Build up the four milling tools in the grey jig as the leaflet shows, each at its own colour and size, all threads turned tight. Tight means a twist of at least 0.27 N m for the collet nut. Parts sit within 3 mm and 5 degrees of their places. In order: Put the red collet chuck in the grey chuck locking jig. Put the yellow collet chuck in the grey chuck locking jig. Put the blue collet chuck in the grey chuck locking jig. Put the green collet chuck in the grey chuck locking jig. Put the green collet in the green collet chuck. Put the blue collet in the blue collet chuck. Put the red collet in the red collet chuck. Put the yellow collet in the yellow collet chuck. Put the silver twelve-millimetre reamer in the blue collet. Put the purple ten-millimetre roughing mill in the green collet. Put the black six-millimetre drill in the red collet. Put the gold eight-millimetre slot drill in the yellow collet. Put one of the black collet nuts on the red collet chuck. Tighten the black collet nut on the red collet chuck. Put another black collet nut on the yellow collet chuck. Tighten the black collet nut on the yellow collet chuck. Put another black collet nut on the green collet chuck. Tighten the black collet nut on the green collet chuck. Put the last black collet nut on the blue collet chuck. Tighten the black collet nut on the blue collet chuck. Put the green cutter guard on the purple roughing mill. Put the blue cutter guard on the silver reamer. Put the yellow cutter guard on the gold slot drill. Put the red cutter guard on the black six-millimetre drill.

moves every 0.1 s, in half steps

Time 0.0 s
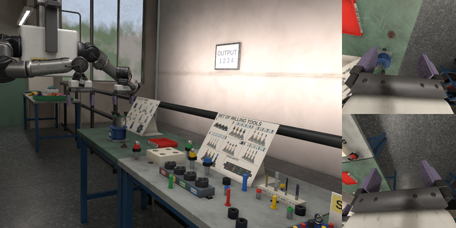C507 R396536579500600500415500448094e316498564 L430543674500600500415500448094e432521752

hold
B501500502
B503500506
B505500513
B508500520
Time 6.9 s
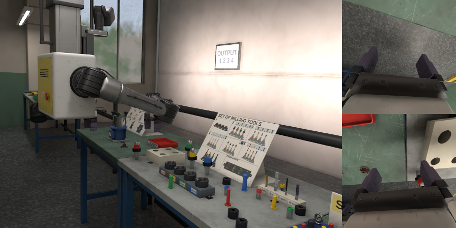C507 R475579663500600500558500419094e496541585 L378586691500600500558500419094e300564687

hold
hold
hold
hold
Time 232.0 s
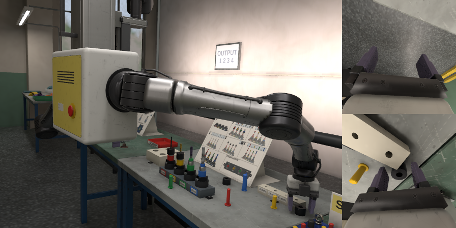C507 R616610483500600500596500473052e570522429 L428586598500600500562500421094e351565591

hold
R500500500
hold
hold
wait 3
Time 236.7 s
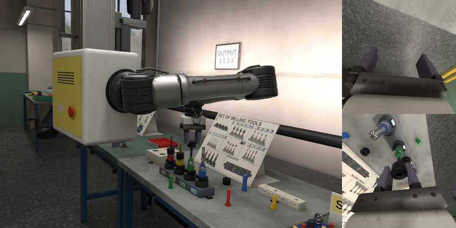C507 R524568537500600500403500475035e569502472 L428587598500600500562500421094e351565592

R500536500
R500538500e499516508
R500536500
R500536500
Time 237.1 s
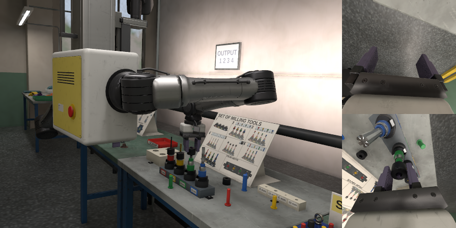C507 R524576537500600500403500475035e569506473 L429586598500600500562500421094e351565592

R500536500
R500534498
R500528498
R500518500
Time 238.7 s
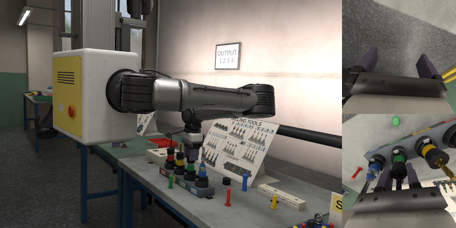C507 R524583538500600500473500596035e569516472 L428586599500600500562500421094e351565592

R498502500500618500500
R500502500500618500500
R500502500500616500500
R500502500500616500500e501514494
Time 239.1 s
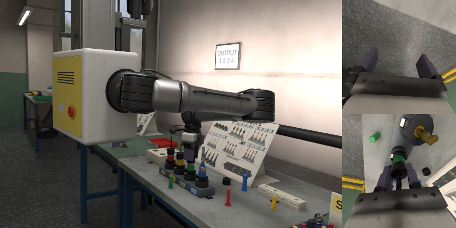C507 R524583537500600500556500583035e569520472 L428587598500600500562500421094e351565592

R500502500500618500500
R500502500500618500500
R500502500500618500500
R500500500500618500500e499516496
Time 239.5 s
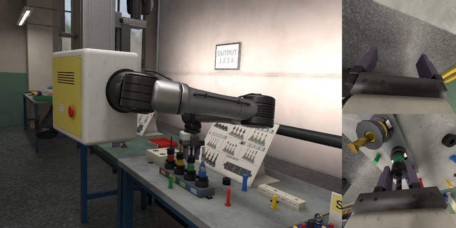C507 R524583537500600500600500510035e568524471 L428586598500600500562500421094e351565592

R500500500500618500500
R500500500500618500500
R500500500500616500500e499518494
R500500500500616500500
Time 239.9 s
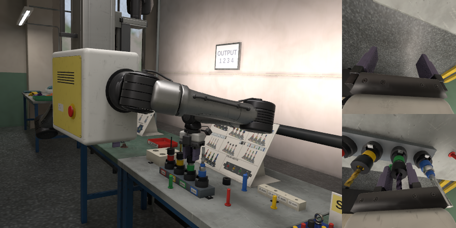C507 R524584537500600500572500430035e568528470 L428587598500600500562500421094e351565592

R500500500500618500500
R500500500500618500500e496518497
R500500500500618500500
R500500500500610500511
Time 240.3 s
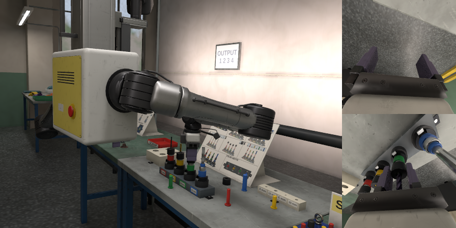C507 R524584537500600500493500400035e567532469 L428586598500600500562500421094e351565592

R500500500500568500500
R500500500500524500500
hold
hold
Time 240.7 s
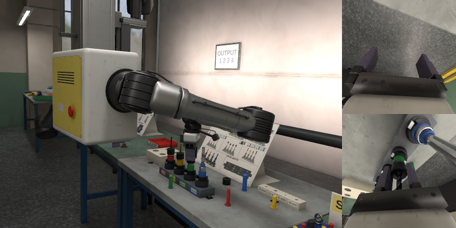C507 R524584538500600500473500404036e567534468 L428586598500600500562500421094e351565592

R500500498500500500500
hold
hold
hold
hold
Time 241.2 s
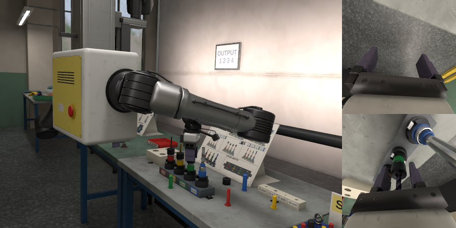C507 R524584537500600500473500404046e567534468 L428586598500600500562500421094e351565592

R500500502500452500500
R500500502500404500500e505474507
R500500500500384500500
R502500500500382500500
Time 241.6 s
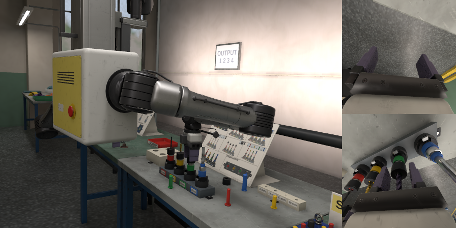C507 R524584537500600500539500408046e568531469 L429587598500600500562500421094e351565592

R500500500500382500500
R500500500500384500500
R500498502500382500500e502474509
R500498502500382500500
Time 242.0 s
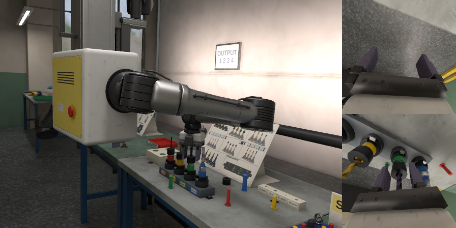C507 R524584538500600500596500471046e568526470 L428587598500600500562500421094e351565592

R500498500500384500500
R500500500498384500500
R500500500498382500500e500478508
R500500502500382500500
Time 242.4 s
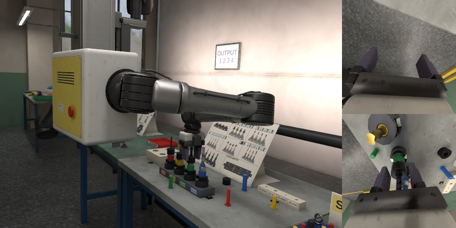C507 R524583538500600499584500554046e568522471 L428586598500600500562500421094e351565592

R500500502500384500500
R500500500500384500500
R498498500500382500500e501478504
R500500498500382500500
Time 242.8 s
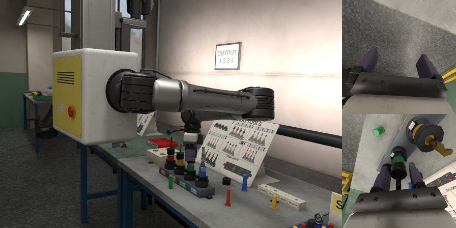C507 R523583538501600500513500599046e569519472 L428587598500600500562500421094e351565592

R500500500500382500500
R500500500500382502500
R500498500500382500500e499480506
R500498500500382500500
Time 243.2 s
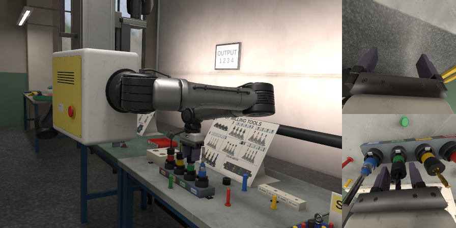C507 R523583538500600500432500573046e569515473 L428586598500600500562500421094e351565592

R500500500500384500500
R500500500500384500500
R500500498500382500500
R500500498500390500477e499484504
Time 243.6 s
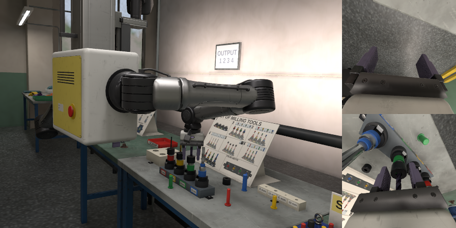C507 R524583537500600500400500496046e568513474 L428586598500600500562500421094e351565592

R500500500500430500500
hold
hold
R500500500500500500500
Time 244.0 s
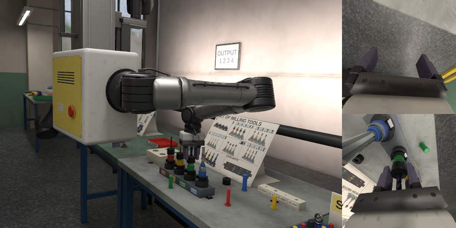C507 R524583538500600500403500476036e568511474 L429587598500600500562500421094e351565592

hold
R500500500500508500500
R500500500500548500500
R500500500500592500500
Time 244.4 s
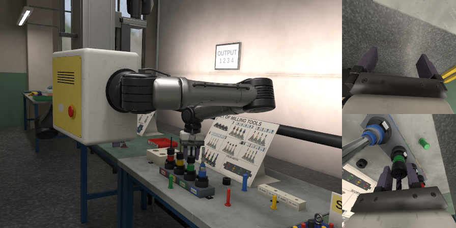C507 R524583538500600500400500500035e568512474 L428586598500600500562500421094e351565592

R500500500500614500500e500508498
R500500500500618500500
R500500500500618500500
R500500500500618500500
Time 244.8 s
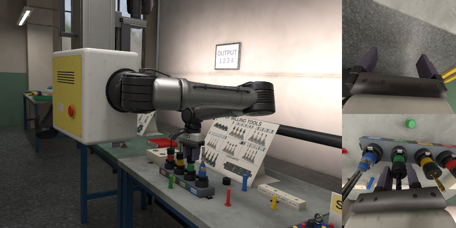C507 R524583538500600500435500576035e569514473 L429587598500600500562500421094e351565591

R500500500500618500500
R500500500500618500500e501512496
R498500500500616500500
R498500500500618500500
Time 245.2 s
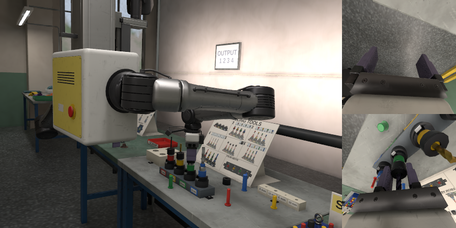C507 R524583537500600500516500599035e569518472 L429587598500600500562500421094e351565592

R500500500500618500500
R500500500500618500500e498516498
R500500500500618500500
R500500500500618500500
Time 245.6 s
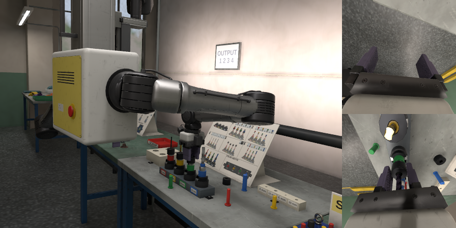C507 R524583537500600500586500551035e569522471 L429586598500600500562500421094e351565592

R500500500500618500500e498514498
R500500502500618500500
R500500502500618500500
R500500500500618500500
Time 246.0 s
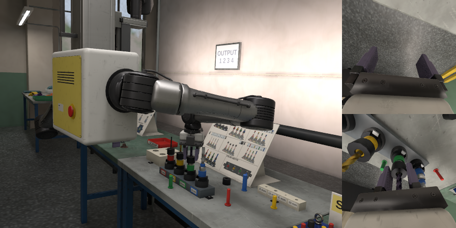C507 R523584537500600500594500466035e568526470 L428587598500600500562500421094e351565591

R500500500500618500500e499514496
R500500500500618500500
R500500500500618500500
R500500500500616500500
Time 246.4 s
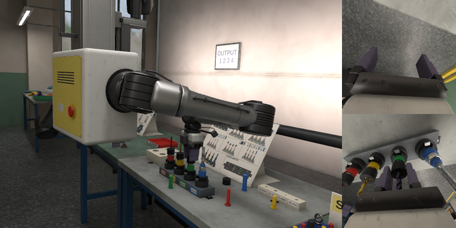C507 R523584537500600500535500406035e568530469 L428587598500600500562500421094e351565592

R500500500500618500500
R500500500500610500511e496516499
R500500500500570500500
R500500500500526500500
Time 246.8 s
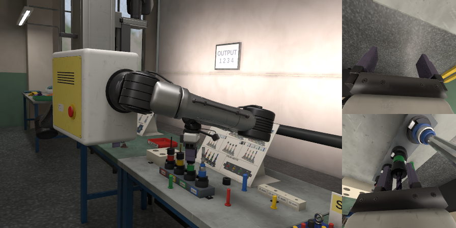C507 R523584538500600500473500404035e567534468 L429586598500600500562500421094e351565592

hold
hold
hold
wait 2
R500500500500452500500
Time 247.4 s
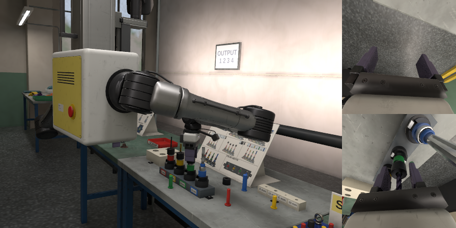C507 R523584538500600500472500404046e567534468 L428586598500600500562500421094e351565592

R500500500498402500500
R502500500498384500500
R500500500500382500500e503476507
R500500500500382502500
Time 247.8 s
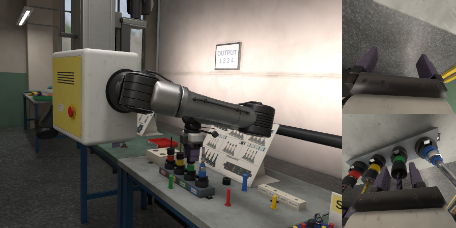C507 R524584538500600500548500412046e568530470 L428586599500600500562500421094e351565592

R500500498500382502500
R502500500500382500500e503476505
R500500500500382500500
R500500500500382500500
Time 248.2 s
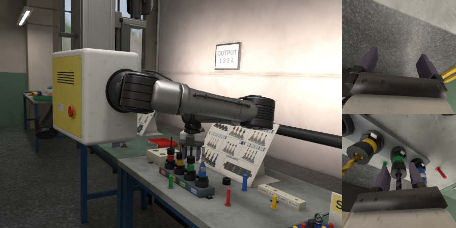C507 R524584537500600499598500481046e568525471 L428586598500600500562500421094e351565592

R500500500500384500500
R500500500500384500500e501478506
R500498500500384500500
R500498500500382500500
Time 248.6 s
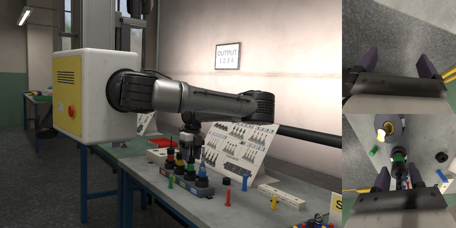C507 R524584537500600500578500563046e569521471 L428586598500600500562500421094e351565591

R500500500500382500500
R500500500500382500500
R500500500498384500500e501478506
R500500500500382500500
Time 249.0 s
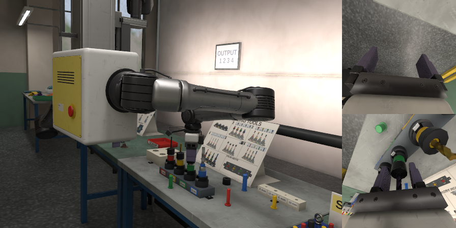C507 R524584537501600500502500600046e569518472 L428587598500600500562500421094e351565591

R500500502500382500500
R500500500500384500500
R500500500500384500500e499480506
R500500500500382500500
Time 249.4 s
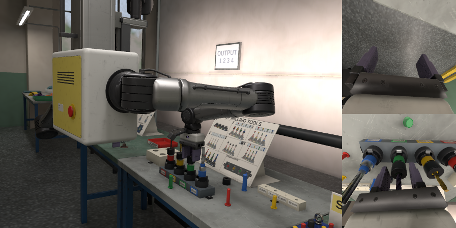C507 R524584538500600500425500566046e569514473 L428586598500600500562500421094e351565592

R500498500500382500500
R500500500498382500500
R500500500500390500477
R500500500500432502500
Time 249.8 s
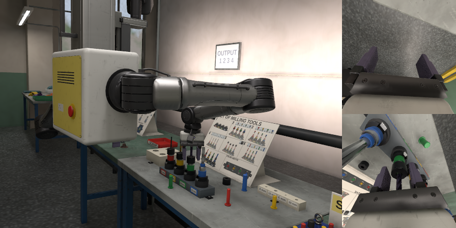C507 R524584538500600500401500487046e568512474 L428587598500600500562500421094e351565591

R500500500500474500500
R500500500
R500500500500500500500
hold
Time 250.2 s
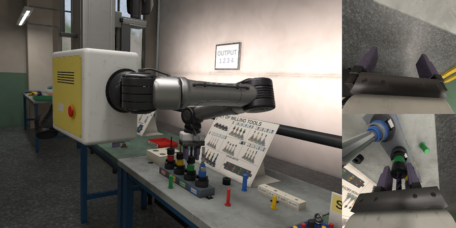C507 R524584538500600500403500475035e568512474 L428586598500600500562500421094e351565591

R500500500500508500500
R500500500500550500500e500502500
R500500500500592500500
R500500500500614500500
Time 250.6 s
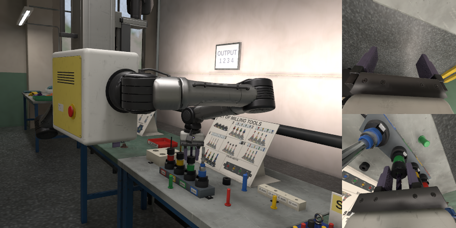C507 R524584538500600500400500510035e568512474 L428587598500600500562500421094e351565592

R500500500500618500500e500508498
R500500500500618500500
R500500500500616500500
R500500500500618500500
